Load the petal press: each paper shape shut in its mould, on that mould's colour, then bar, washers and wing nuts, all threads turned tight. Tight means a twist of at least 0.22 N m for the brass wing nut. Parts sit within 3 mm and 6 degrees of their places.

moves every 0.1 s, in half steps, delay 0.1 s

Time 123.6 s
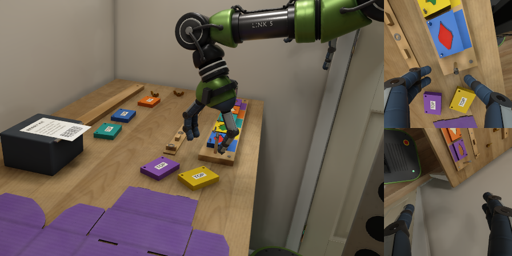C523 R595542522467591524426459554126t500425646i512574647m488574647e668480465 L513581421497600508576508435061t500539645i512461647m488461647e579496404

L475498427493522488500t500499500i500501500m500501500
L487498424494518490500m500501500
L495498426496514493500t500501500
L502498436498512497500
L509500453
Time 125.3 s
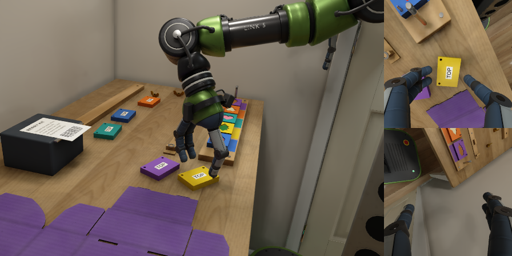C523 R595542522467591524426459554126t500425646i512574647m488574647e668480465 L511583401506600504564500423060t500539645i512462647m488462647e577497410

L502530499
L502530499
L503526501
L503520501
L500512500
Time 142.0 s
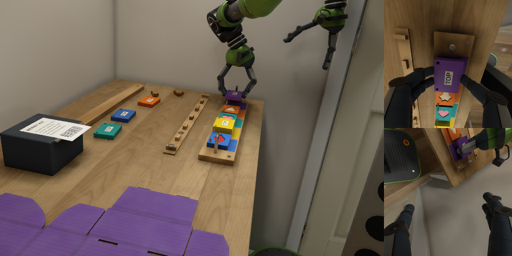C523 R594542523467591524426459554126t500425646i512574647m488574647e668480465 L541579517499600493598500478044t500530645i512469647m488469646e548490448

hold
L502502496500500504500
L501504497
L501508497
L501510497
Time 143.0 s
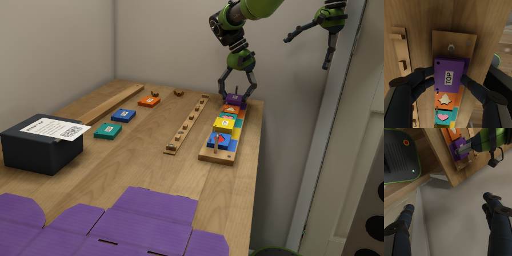C523 R594542523467591524426459554126t500425646i512574647m488574647e668480465 L541582516496600493598502478044t500531645i512469647m488469647e548489449

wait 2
Lt500492499i500507499m500507499
Lt500501500i500501500m500501500
Lt500501500i500498500m500499500
Lt500503500i500497500m500497500
Lt500503500i500496500m500496500
Lt500506500i500495500m500495500
Li500496500
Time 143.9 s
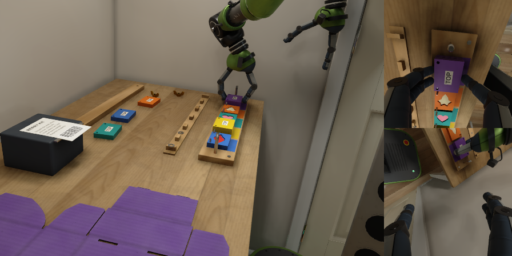C523 R595542523467591524426459554126t500425646i512574647m488574647e668480465 L542583516496600493598502478053t500535646i512465647m488465647e548489449

hold
Li500499500m500499500
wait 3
L501492497
L501480497
L483468494503514501500
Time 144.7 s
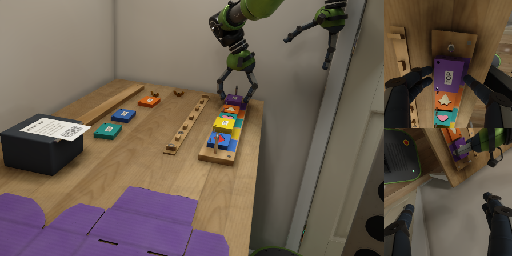C523 R594542523467591524426459554126t500425646i512574647m488574647e668480465 L542582516496600493598502478059t500539645i512463647m488463647e548490449

L451462488507540503500
L421466477510566506500
L410478463510582508500
L410490454508586509500
L411496453508588509500
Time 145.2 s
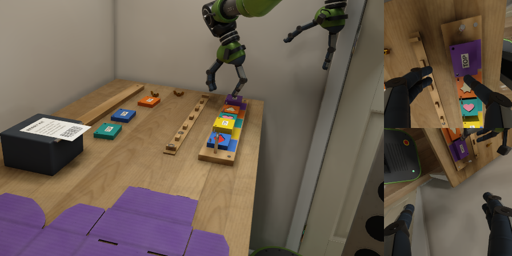C523 R594542523467591524426459554126t500425646i512574647m488574647e668480465 L528576512491600502580508441059t500539645i512463647m488463647e547491444

L415498455507590508500
L415498455505590509500
L418498456502590508500
L420498455500590504500
L422500456498592504500
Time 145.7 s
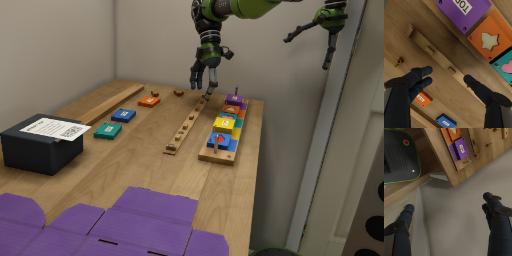C523 R594542522467591524426459554126t500425646i512574647m488574647e668480465 L510576503491599512530514406059t500539645i512463647m488463647e545493439

L425500456497592502500
L426500458494592501500
L427500460493590500500
L427498460493590500500
L428498461492590498500
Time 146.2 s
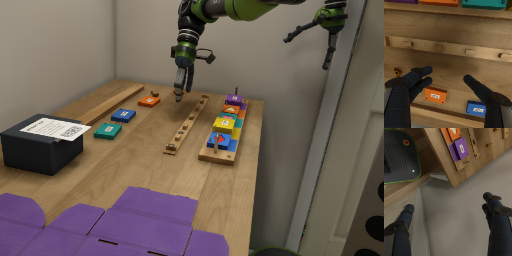C523 R594542522467591524426459554126t500425646i512574647m488574647e668480465 L495576495500599512468511406059t500539645i512463647m488463647e544494435

L426498462492590498500
L427498464492590498500
L423498464491590501500
L421498465492592502500
L416498469494592506500
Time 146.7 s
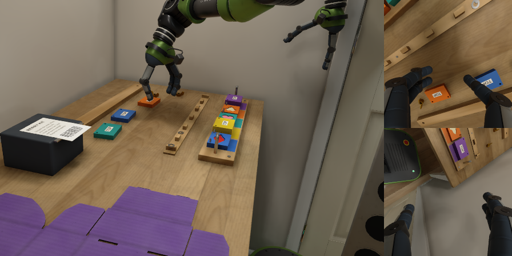C523 R594542522467591524426459554126t500425646i512574647m488574647e668480465 L480576488507600504418508443059t500539645i512463647m488463647e542494431

L413500471497590507500
L410504470499588510500
L412514466502584511500
L425520463503572512500
L448526463503554510500
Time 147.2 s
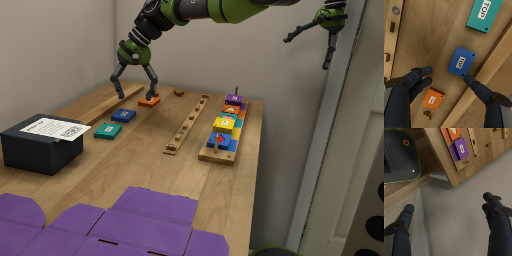C523 R594542522467591524426459554126t500425646i512574647m488574647e668480465 L462578481503600499400503501059t500539645i512463647m488463647e540495427

L473526470502534508500
L489522481500518504500
L498516492
L501510497
L502506499
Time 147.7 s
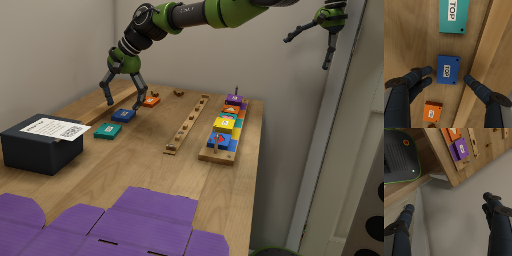C523 R594542522467591524426459554126t500425646i512574647m488574647e668480465 L458582478500600500401500516059t500539645i512463647m488463647e539495426

hold
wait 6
L503498501
hold
hold
hold
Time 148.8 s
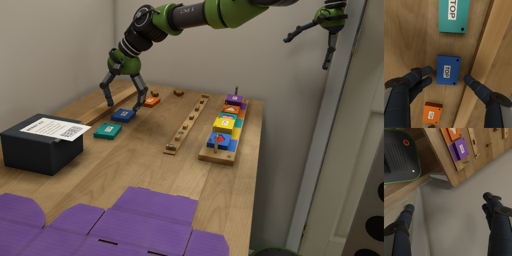C523 R594542522467591524426459554126t500425646i512574647m488574647e668480465 L458583478500600500401500516059t500539645i512463647m488463647e539495426

L502510499
L503522501
L503530501
L503530501
L503526498
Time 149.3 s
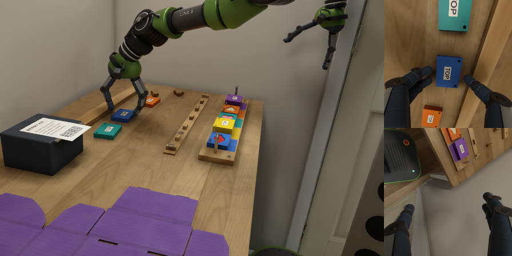C523 R594542522467591524426459554126t500425646i512574647m488574647e668480465 L458587478500600500401500516059t500539645i512463647m488463647e537494427

L503520498
hold
hold
hold
Lt500496500i500504500m500504500
Lt500495500i500505500m500505500
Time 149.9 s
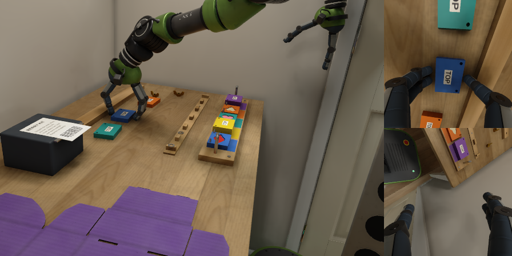C523 R594542522467591524426459554126t500425646i512574647m488574647e668480465 L459589478500600500401500516058t500538646i512463647m488463647e537494428

Lt500495500i500505500m500505500
Lt500495500i500505500m500505500
Lt500495500i500505500m500505500
L502500499t500495500i500506500m500505500
Lt500497499i500503499m500503499
Lt500490497i500507498m500507498
Lt500484495i500511497m500511497
Lt500483495i500513497m500513497
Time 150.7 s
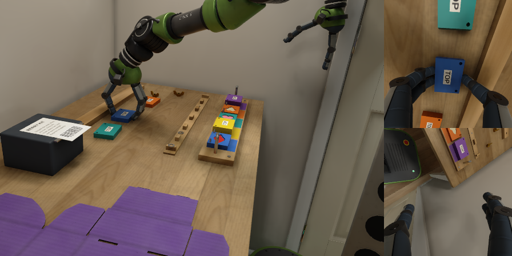C523 R594542522467591524426459554126t500425646i512574647m488574647e668480465 L459590478500600500401500516045t500532645i512469647m488469646e536494428

hold
Li500514497m500514497
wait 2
L501486497
L504468495
L524438486
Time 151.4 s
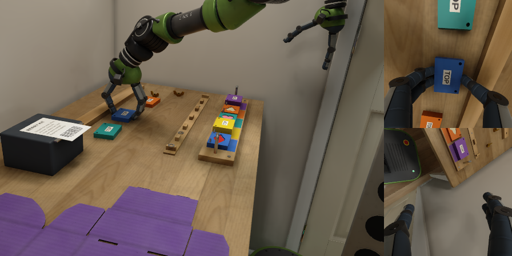C523 R594542522467591524426459554126t500425646i512574647m488574647e668480465 L459588478500600500401500516044t500531645i512469647m488469646e537494427

L550414470501502502500
L589420450
L616440433500504500500
L635468422
L642486418499504498500
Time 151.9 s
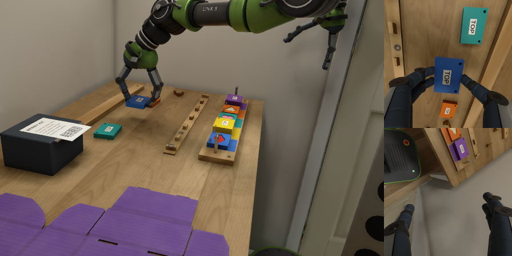C523 R595542522467591524426459554126t500425646i512574647m488574647e668480465 L475575469499600500402499517044t500531645i512469647m488469646e557498412

L643496415502504499500
L643498415500506500500
L643500415
L642500418499504498500
L637502421499504498500
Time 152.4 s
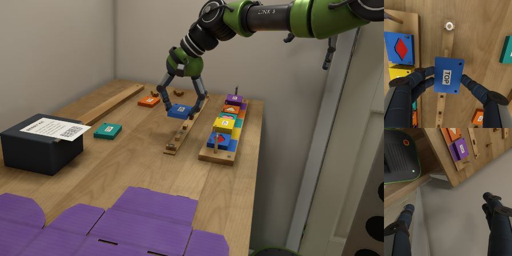C523 R595542522467591524426459554126t500425646i512574647m488574647e668481465 L504574452499600500402499520044t500531645i512469647m488469646e580494389

L625506425
L596514443
L565520461
L533522481
L515520491
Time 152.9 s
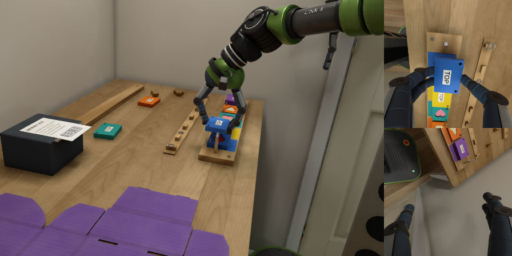C523 R595542522467591524426459554126t500425646i512574647m488574647e668481465 L523577441499600500402499522044t500531645i512469647m488469646e585486372

L504514500
L501510502
hold
L500502500
hold
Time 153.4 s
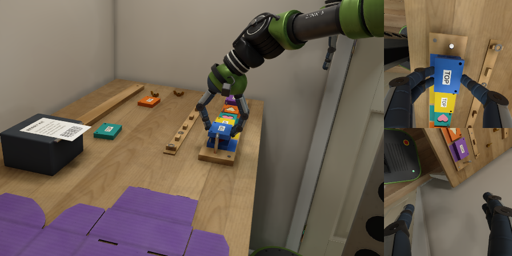C523 R595542522467591524426459554126t500425646i512574647m488574647e668480465 L524579440499600500402500522044t500531645i512469647m488469646e584487372

hold
hold
hold
hold
L498500501
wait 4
L499502503501500497500
L500506504
L500510504
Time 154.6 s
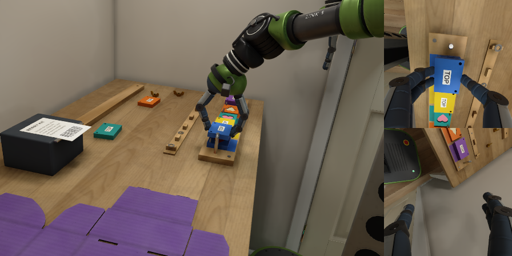C523 R595542522467591524426459554126t500425646i512574647m488574647e668480465 L524579441500600500402500522044t500531645i512469647m488469646e585487373

L501512502499500498500
L500512500
L500512500
L500514500
L498514501
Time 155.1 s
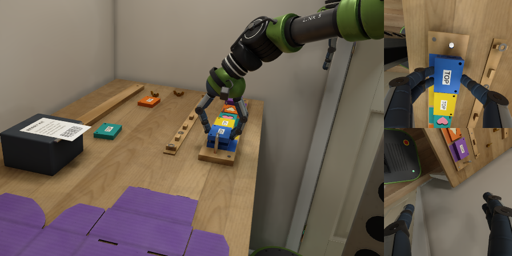C523 R595542522467591524426459554126t500425646i512574647m488574647e668480465 L524582441501600500402501522044t500531644i512469647m488469646e584487374

hold
hold
hold
Lt500485497
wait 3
Lt500492498i500508498m500508498
Lt500499500i500501500m500501500
Lt500501500i500499500m500499500
Lt500503500i500498500m500498500
Lt500504500i500497500m500497500
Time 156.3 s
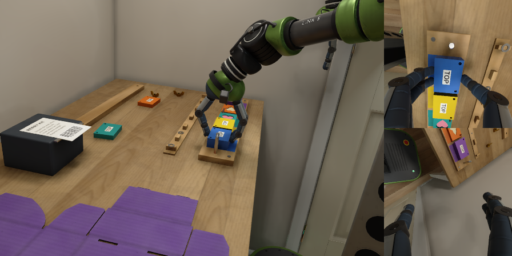C523 R595542522467591524426459554126t500425646i512574647m488574647e668480465 L524583441501600500402501522048t500532645i512467647m488467647e584488374

Lt500505500i500495500m500495500
Lt500505500
Li500497500m500497500
Lt500502501i500499500m500499500
hold
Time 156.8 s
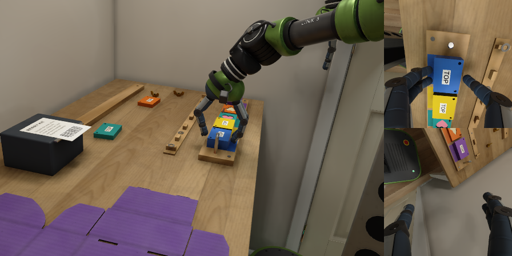C523 R595542522467591524426459554126t500425646i512574647m488574647e668480465 L524583441501600500402501522059t500539646i512463647m488462647e584488374

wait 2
L500494500
L500480500
L479470503
L432462510500498500500
L381468515500496500500
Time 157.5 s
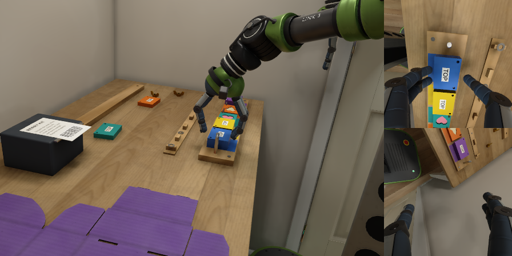C523 R595542522467591524426459554126t500425646i512574647m488574647e668480465 L521579441501600500402501521059t500539646i512463647m488462647e586488376

L345478520501494502500
L330490520499492503500
L326496520499492503500
L325498518499492503500
L327498519499492503500
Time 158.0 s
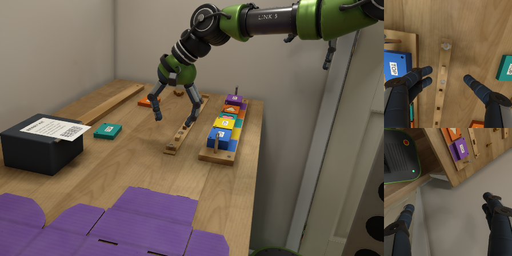C523 R595542522467591524426459554126t500425646i512574647m488574647e668480465 L488577446501600500401501516059t500539646i512463647m488462647e576496400

L332500519499492503500
L339504519
L360512516501496502500
L399522511501496502500
L441526507
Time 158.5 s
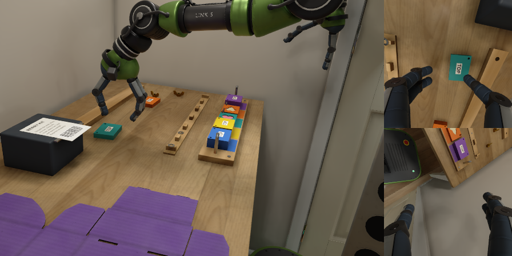C523 R594542522467591524426459554126t500425646i512574647m488574647e668480465 L457579449500600500401500512059t500539646i512463647m488462647e550498414

L475524501
L493516500
L502510499
hold
L503502501
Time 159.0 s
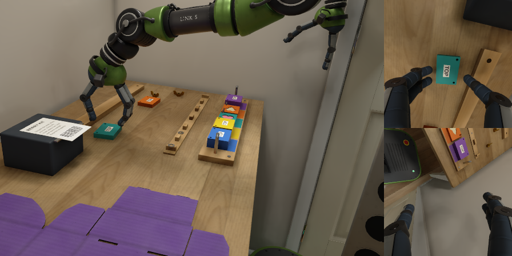C523 R594542522467591524426459554126t500425646i512574647m488574647e668480465 L454582449500600500401500512059t500539646i512463647m488462647e546497416

L500502500
hold
hold
L502498499
hold
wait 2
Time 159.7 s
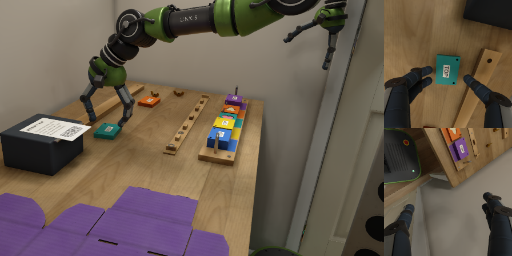C523 R594542522467591524426459554126t500425646i512574647m488574647e668480465 L453583449500600500401500512059t500539646i512463647m488462647e546497416

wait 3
L502498499
hold
hold
L503510498
L503522498
L505530497
L503528498
L503524498
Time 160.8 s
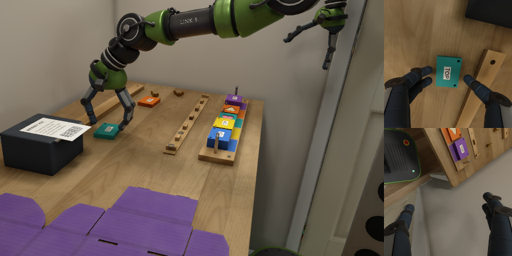C523 R594542522467591524426459554126t500425646i512574647m488574647e668480465 L454586449500600500401500512059t500539646i512463647m488462647e545497416

L502520499
hold
hold
hold
Lt500496500i500504500m500504500
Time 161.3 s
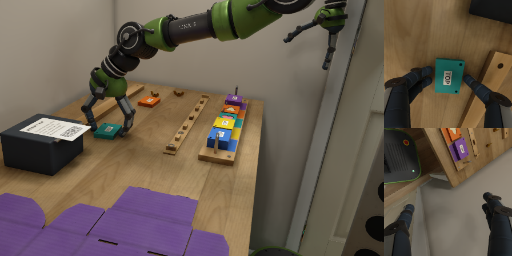C523 R594542522467591524426459554126t500425646i512574647m488574647e668480465 L454589449500600500401500512059t500539646i512463647m488463647e544497417

Lt500495500i500505500m500505500
Lt500495500i500505500m500505500
Lt500495500i500505500m500505500
Lt500495500i500505500m500505500
Lt500494500i500505500m500505500
Lt500496499i500502500m500502500
Lt500490497i500507498m500507498
